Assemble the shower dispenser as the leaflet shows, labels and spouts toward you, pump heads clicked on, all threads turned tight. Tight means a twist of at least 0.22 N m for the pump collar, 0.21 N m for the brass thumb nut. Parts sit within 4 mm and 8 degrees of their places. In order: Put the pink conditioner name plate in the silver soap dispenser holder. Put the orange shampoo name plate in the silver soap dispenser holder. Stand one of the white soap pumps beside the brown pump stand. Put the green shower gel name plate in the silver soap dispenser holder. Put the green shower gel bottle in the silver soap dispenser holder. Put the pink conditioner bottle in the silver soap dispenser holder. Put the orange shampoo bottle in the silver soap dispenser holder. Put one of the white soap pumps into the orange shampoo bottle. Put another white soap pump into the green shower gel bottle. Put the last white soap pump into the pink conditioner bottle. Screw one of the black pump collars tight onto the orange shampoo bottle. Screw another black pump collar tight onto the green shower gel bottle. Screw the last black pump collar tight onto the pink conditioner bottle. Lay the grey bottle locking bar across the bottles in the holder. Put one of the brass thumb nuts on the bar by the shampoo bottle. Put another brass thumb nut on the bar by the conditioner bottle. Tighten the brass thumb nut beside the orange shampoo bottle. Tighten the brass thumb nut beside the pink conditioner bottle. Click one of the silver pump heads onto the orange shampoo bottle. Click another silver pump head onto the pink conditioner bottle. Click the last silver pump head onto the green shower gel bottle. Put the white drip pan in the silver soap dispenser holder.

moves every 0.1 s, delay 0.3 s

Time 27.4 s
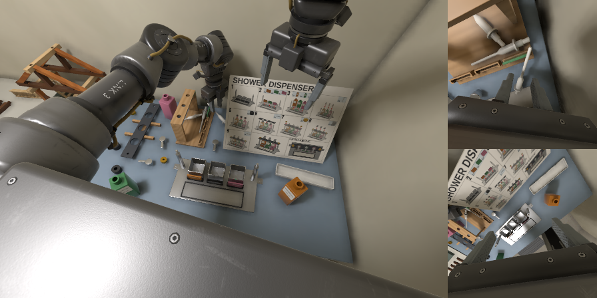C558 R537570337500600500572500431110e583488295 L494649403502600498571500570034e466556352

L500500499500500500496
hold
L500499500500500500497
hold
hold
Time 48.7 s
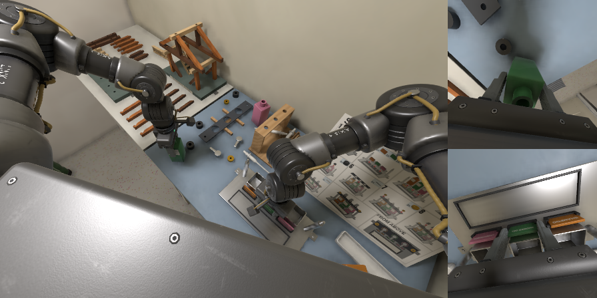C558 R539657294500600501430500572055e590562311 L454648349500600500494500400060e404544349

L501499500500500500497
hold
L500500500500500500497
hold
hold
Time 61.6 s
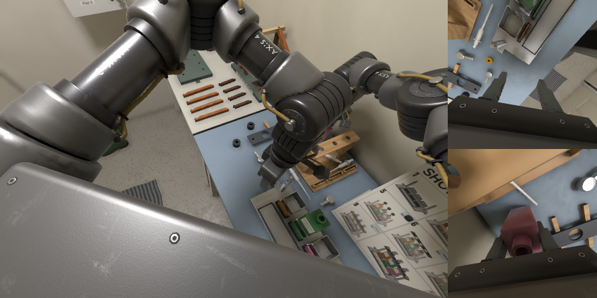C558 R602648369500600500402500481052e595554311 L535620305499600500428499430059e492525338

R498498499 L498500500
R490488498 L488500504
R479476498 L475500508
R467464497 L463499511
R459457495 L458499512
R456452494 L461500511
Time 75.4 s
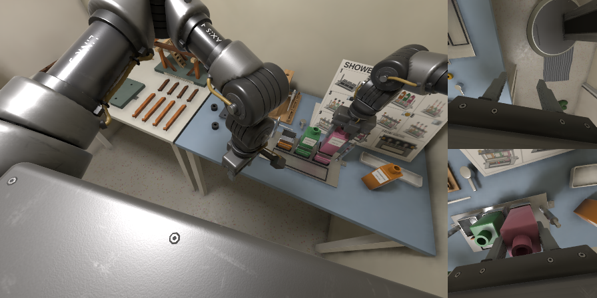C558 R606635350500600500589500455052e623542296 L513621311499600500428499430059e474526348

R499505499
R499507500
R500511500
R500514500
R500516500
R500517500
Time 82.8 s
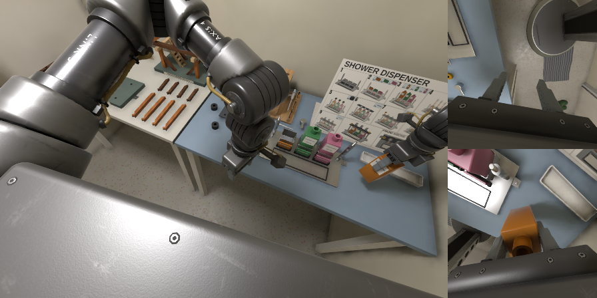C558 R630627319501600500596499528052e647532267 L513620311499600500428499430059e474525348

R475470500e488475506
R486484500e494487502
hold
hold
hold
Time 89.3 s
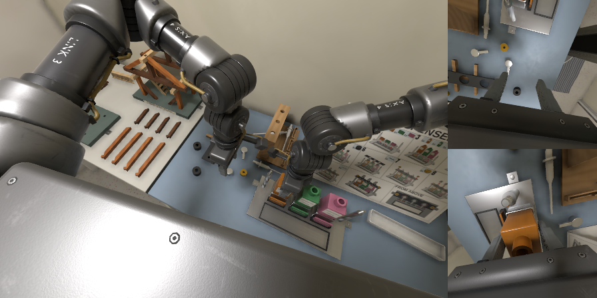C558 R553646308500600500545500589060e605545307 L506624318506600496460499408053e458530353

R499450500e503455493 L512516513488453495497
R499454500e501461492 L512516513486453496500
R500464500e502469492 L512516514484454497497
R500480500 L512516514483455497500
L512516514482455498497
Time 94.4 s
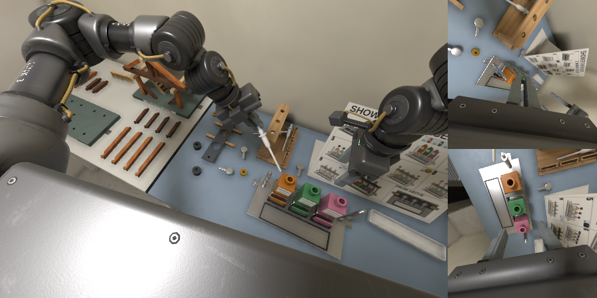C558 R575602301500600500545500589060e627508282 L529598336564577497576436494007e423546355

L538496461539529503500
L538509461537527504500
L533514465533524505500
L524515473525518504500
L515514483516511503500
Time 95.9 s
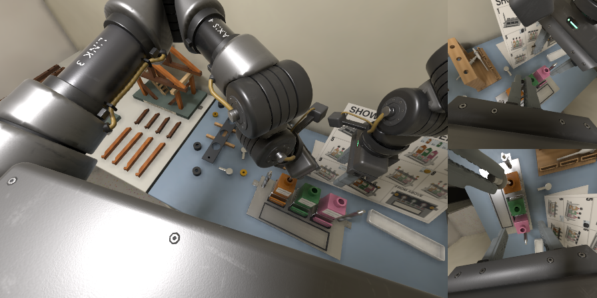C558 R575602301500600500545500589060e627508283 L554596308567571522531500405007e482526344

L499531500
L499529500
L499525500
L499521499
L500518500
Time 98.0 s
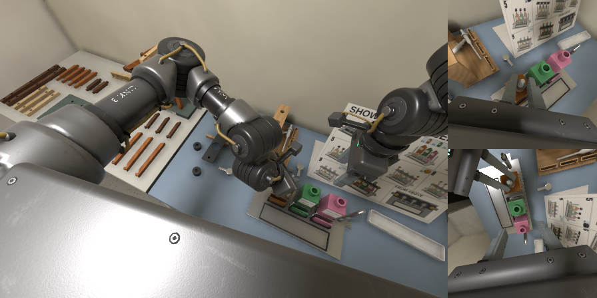C558 R575602301500600500545500589060e627508282 L554625308567571522531500405020e477560347

L475484502500502501500
L464492517500504503500
L458507535500506505500
L455518547499507506500
L458522551499508506500e410521502
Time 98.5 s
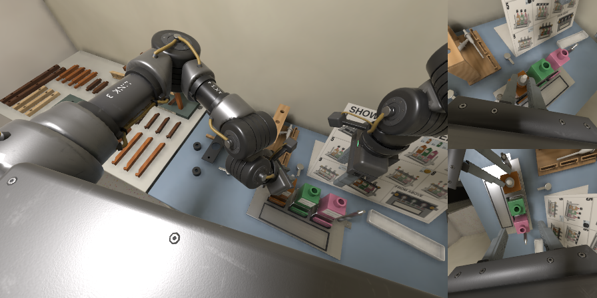C558 R575602301500600500545500589060e627508282 L549622308567571521530500405020e474555349

L466524552499508505500e428513495
L477524554500508505500
L495524557500508505500
L510523559500509506500
L520522560499509506500
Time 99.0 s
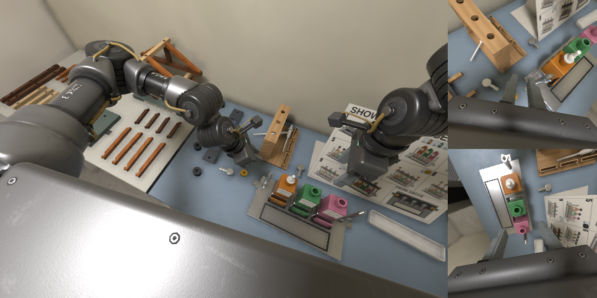C558 R575602301500600500545500589060e628508282 L530629331562578512518501402020e433564353

L525522558499508505500
L526524554499507505500
L524526549500507505500
L516530533500506504500
L509532517500505502500
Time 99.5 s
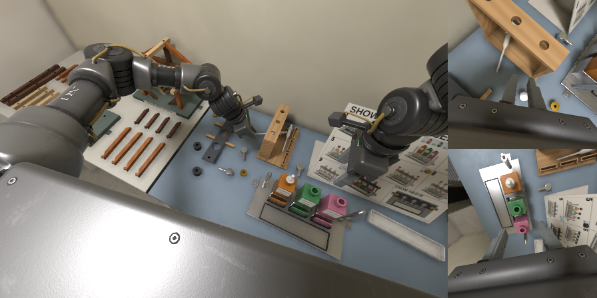C558 R575602301500600500545500589060e627508282 L534642362555584502503501400020e437565354

L503522505
hold
L499500499501500501500
L500500499
hold
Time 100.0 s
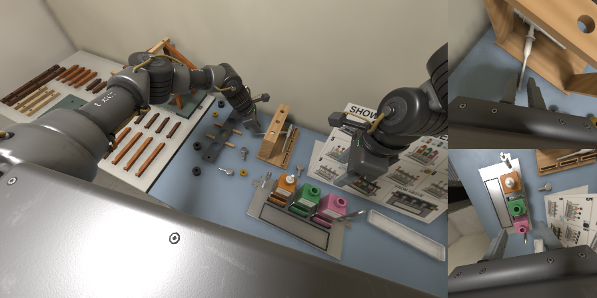C558 R575602301500600500545500589060e627508282 L541656377550586496493499400020e456570351

L502502499
L506510499500499500500
L510518498500498501500
L511519498
L509513499
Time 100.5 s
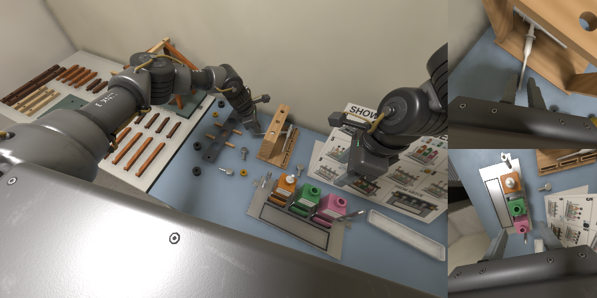C558 R575602301500600500545500589060e627508282 L541656377550587496493500400020e457570351

L505508500
hold
L499500500
hold
L500499500500500500480
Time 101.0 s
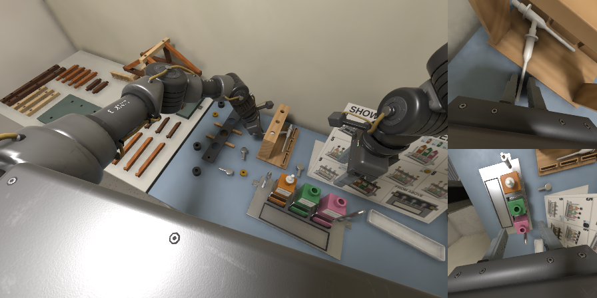C558 R575602301500600500545500589060e627508282 L546664376549587497494500400020e464574348

hold
L500500500
hold
hold
hold
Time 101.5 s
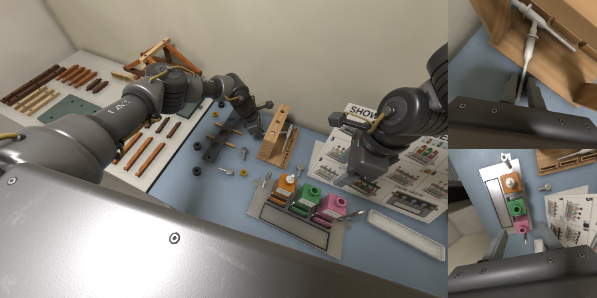C558 R575602301500600500545500589060e627508282 L546663376549587497494500400019e465574348

hold
hold
L492487500
L483473500500499500500
L472463496500497500500
L464464487500496501500
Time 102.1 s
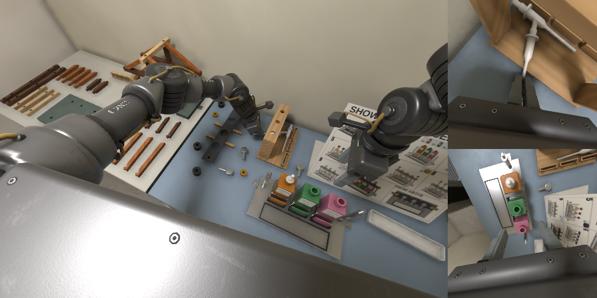C558 R575602301500600500545500589060e627508282 L546663376549587497494500400005e464575348

L458474476499495502500
L455488466499494502500e446491502
L453499459499494502500
L453504457499494502500
L454506456499494502500
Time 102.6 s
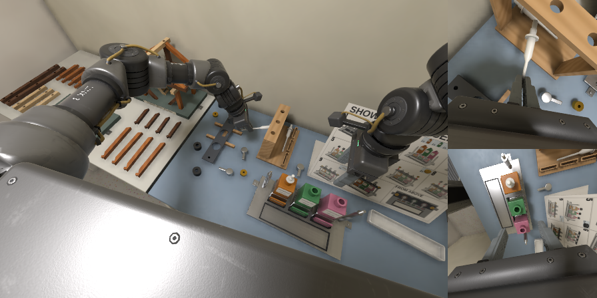C558 R575602301500600500545500589060e627508282 L529648370548588501501500400004e443565354

L454506456499494502500
L454505457499494501500
L454506457499494501500
L455505457500494502500e461504485
L455505457500494502500e463504483
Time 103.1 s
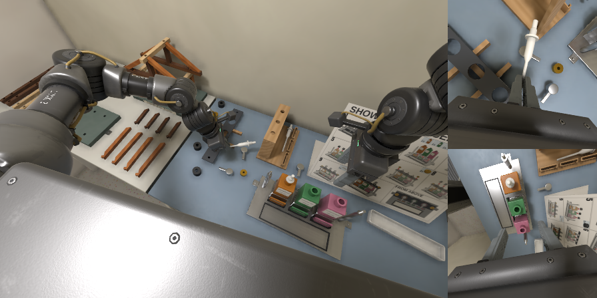C558 R575602301500600500545500589060e627508282 L504649348544589506513500401004e417567351

L455505458499494502500e462507479
L455507457499494501500e460509473
L457511460500494501500
L462515464500495501500
L476521477500496501500
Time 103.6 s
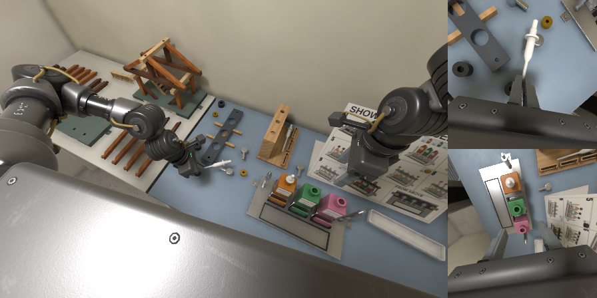C558 R575602301500600500545500589060e627508282 L480652326541590510524500403004e396570341

L490525490
L498521498
L500513500
hold
L500501500
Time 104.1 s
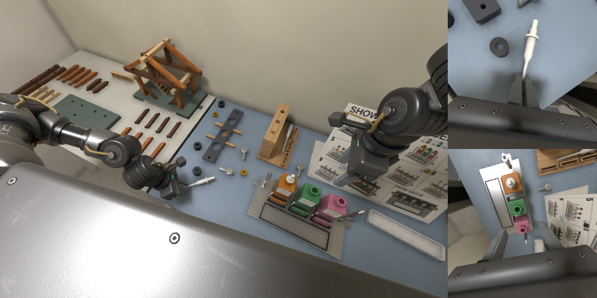C558 R575602301500600500545500589060e628508282 L467662314539591513530500405004e380578327

hold
hold
hold
hold
L500500500500500500516
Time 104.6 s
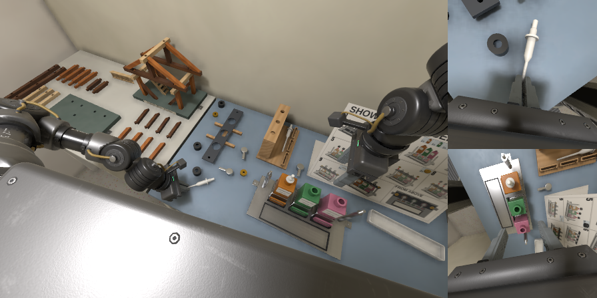C558 R575602301500600500545500589060e627508282 L467664314539591513530501405004e379580325

hold
hold
hold
hold
hold
hold
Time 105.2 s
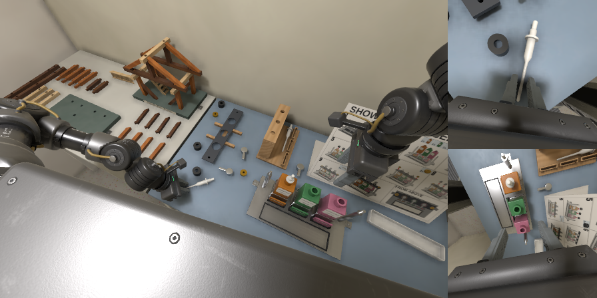C558 R575602301500600500545500589060e627508282 L467664314539591513530500405020e379580325

hold
L500492500
L500477500499500501500
L504471500498500505500
L510478501496500511500
L513486504495500516500e591469566
L513488508495500519500e599465557
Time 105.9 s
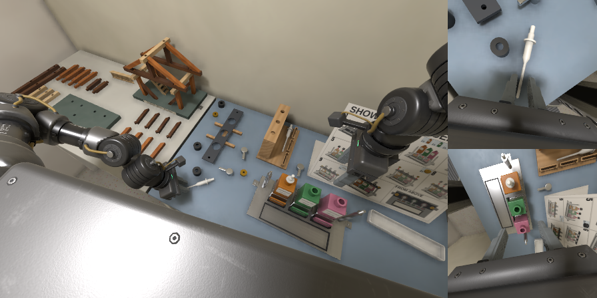C558 R575602301500600500545500589060e628508282 L467658314538592512530500405020e380577327

L517493510494500523500e608464542
L524499510492500528500e612471526
L530501511491501532500e610477512
L533502511490501533500e607480497
L535502511489500534500e609480483
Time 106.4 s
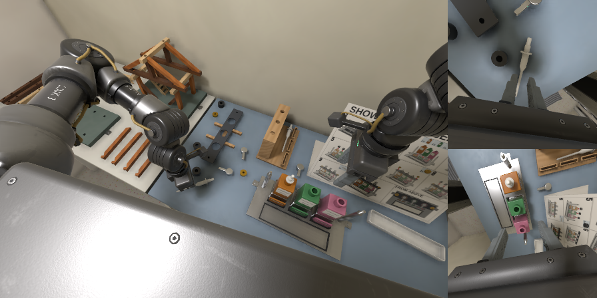C558 R575602301500600500545500589060e627508282 L474652316509600503530500405020e421563352

L535502511489500533500e608486470
L531504509491500528500e592502462
L525506507493500522500e572515459
L515504504496500512500e544509471
L506503501e519503487
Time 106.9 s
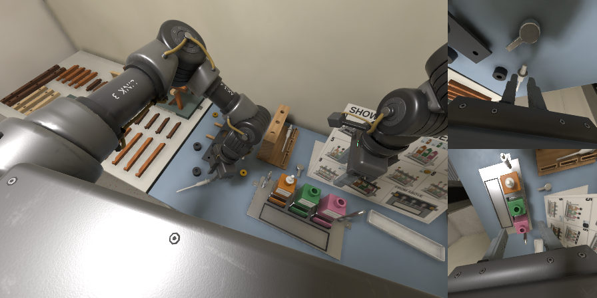C558 R575602301500600500545500589060e627508282 L491654322452586485529500404020e477552348

Le502500499
hold
L499500500500500500500
L499501500
L492509498500499501500
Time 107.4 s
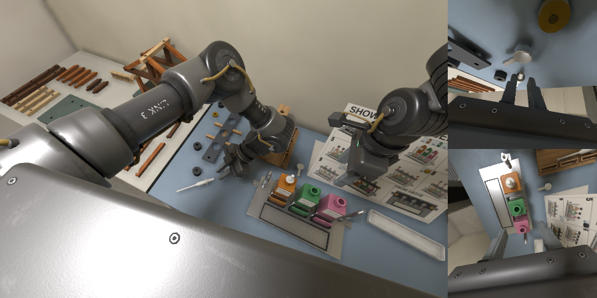C558 R575602301500600500545500589060e627508282 L496655323439577482529500404020e497556336

L485518496500498501500
L484519496
L488514497
L494507498
hold
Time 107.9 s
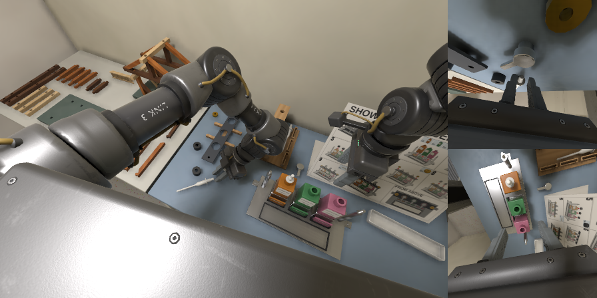C558 R575602301500600500545500589060e627508282 L492660322439577480530500405020e495559337

hold
hold
L500500500500500500479
hold
hold
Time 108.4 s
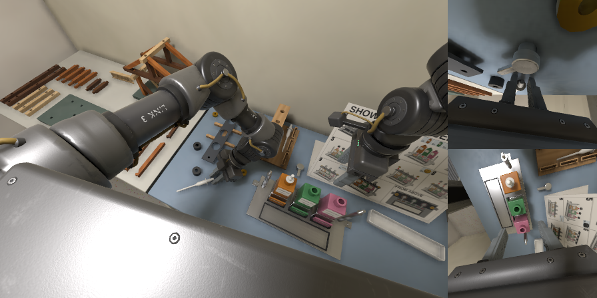C558 R575602301500600500545500589060e627508282 L490663321439577480530500405020e493562338

hold
hold
hold
R512500496 L510487497498501494500
R525500492 L522472494497502487500
R537500488 L533459491496503480500
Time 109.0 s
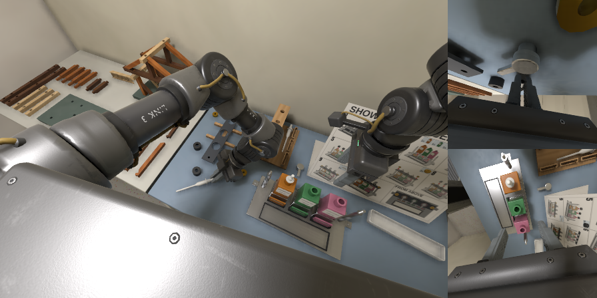C558 R575602301500600500545500589060e627508282 L490663321439577480530500405007e493562338

R541499487 L539452488496504476500
R538499488 L542447488496505473500
R529500491e520504471 L543446488497505473500
R516500495 L543444489497505473500
L544444489498506473500
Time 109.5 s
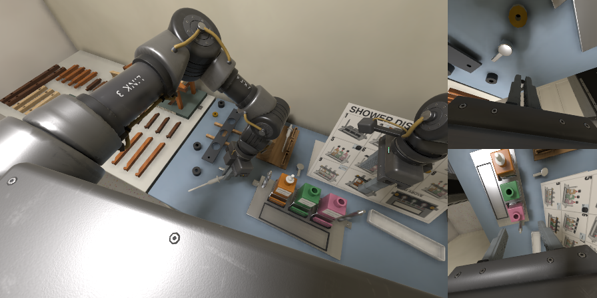C558 R590602296500600500545500589060e638511270 L504645317463590479523487404007e485547345

R500500500 L545446488500506473500
R500500500 L547448487501506473500e482475501
L551452486502506473500e490481499
L556455485503506473500e499488497
L559458484504505473500e505494497
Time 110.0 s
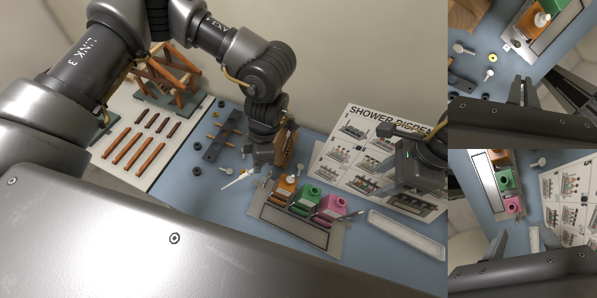C558 R596602294500600500545500589060e644512262 L528616311507597478503478403007e471528349

L560461484505505474500e511498496
L560465485506504474500e516502495
L556472486507503476500
L539492489506502481500
L520512494504502486500
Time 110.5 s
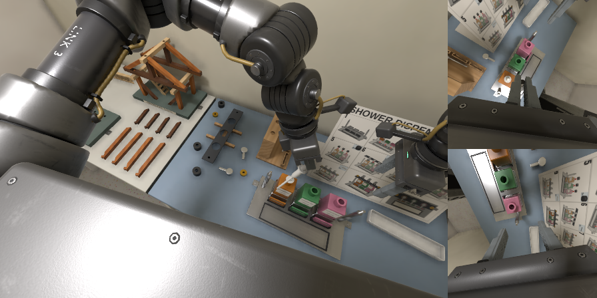C558 R596602294500600500545500589060e643512262 L558594302550585481484488402007e471521348

L507516499502501492500
hold
hold
hold
hold
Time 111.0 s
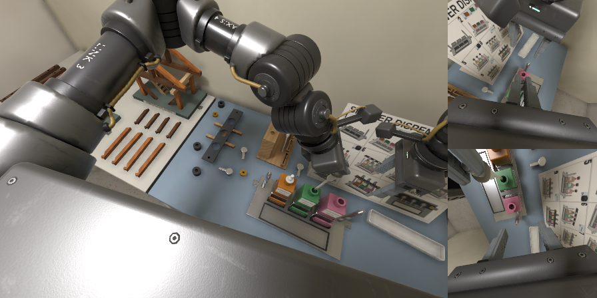C558 R596602294500600500545500589060e643512262 L572593298569570485479500402007e477530347

hold
hold
L500501500
hold
hold
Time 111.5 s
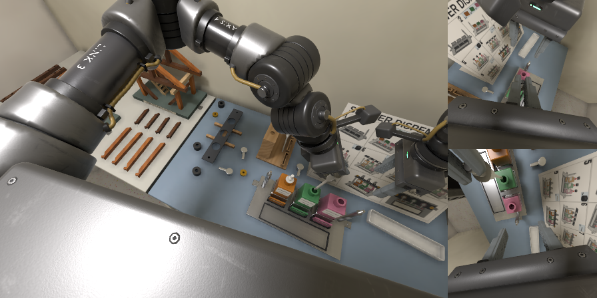C558 R596602294500600500545500589060e643512262 L572593299569571485479500402007e476531348

hold
hold
L500500501500500499500
L500500500500500498500
L499505500500500498500
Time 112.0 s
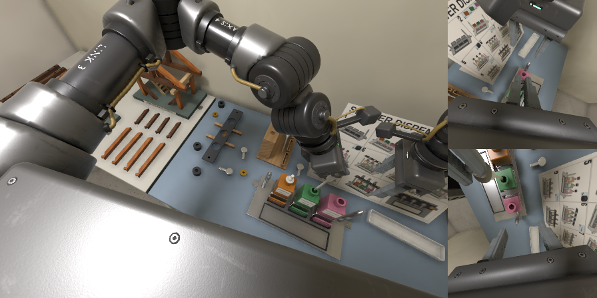C558 R596602294500600500545500589060e643512262 L572593298569571485479500402007e477531348

L499510500
L500517500
L500522500
L500528500
L500530500
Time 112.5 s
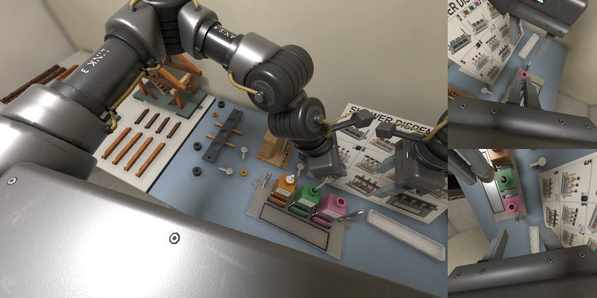C558 R596602294500600500545500589060e643512262 L572596299571569485479500402007e476534348

L499531500
L499529499
L499525500
L500521500e500515499
L500519500
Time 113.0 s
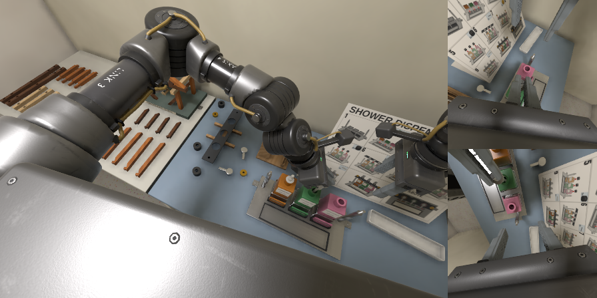C558 R596602294500600500545500589060e643512262 L572611298571569485479500402007e476547349

L500517499
L500515500
L500512500
L499508500
L499506500
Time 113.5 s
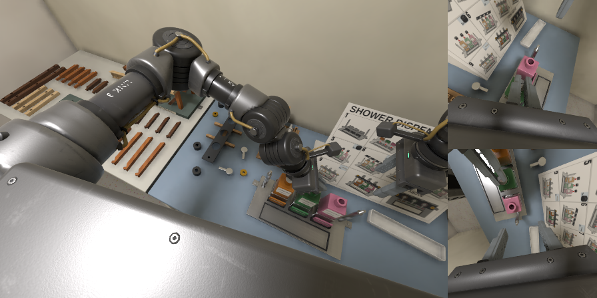C558 R596602294500600500545500589060e643512262 L572621298571569485479500402007e476555348

L500503500
hold
hold
R500500501500500500497 L500503500500500500513
hold
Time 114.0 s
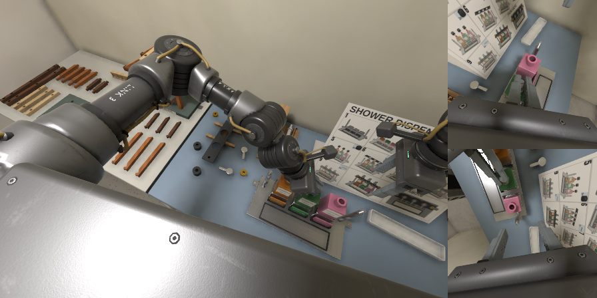C558 R596602294500600500545500589060e644512262 L572624299571569485479500402007e476559348

R500500500
R501500500500500500497
hold
R500500500500500500497
hold
R499500500500500500497
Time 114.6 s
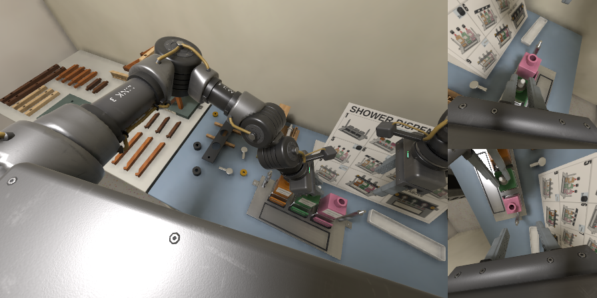C558 R596602294500600500545500589054e643512262 L572625298571569485479500402020e475560348

hold
R500500500500500500497
hold
R500499499500500500497
hold
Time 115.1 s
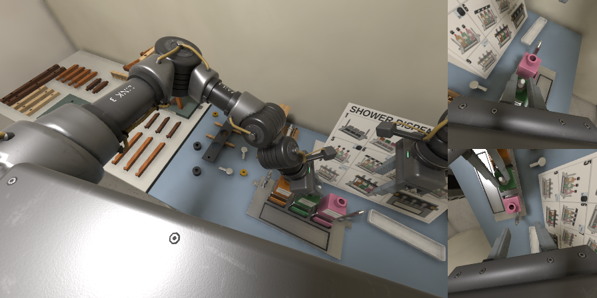C558 R596602294500600500545500589048e643512262 L572625298571569485479500402020e475560348

R499500500500500500497
hold
R500500500500500500497
hold
R500500500500500500497
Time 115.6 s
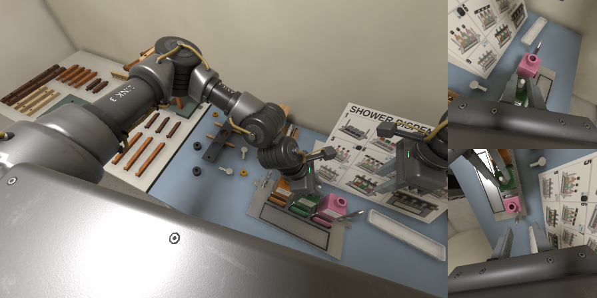C558 R596602294500600500545500589039e643512262 L572625298571569485479500402020e475560348

hold
R500500500500500500497
hold
R500499500500500500497
hold
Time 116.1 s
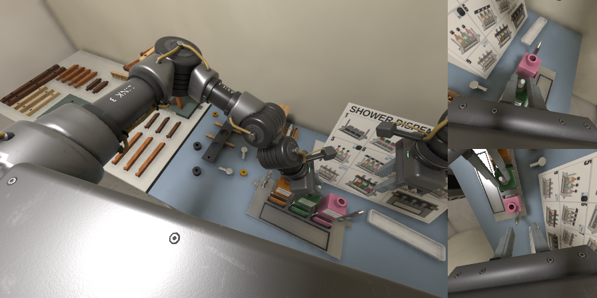C558 R596602294500600500545500589033e643512262 L572625298571569485479500402020e475560348

R499500500500500500497
hold
R500500500500500500497
hold
R500500500500500500497
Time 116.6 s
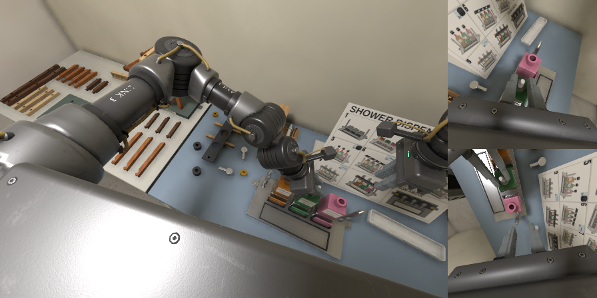C558 R596602294500600500545500589024e643512262 L572625298571569485479500402020e475560348

hold
hold
hold
hold
R498500501501498500500 L498498500
R491504510501488500500 L490490502
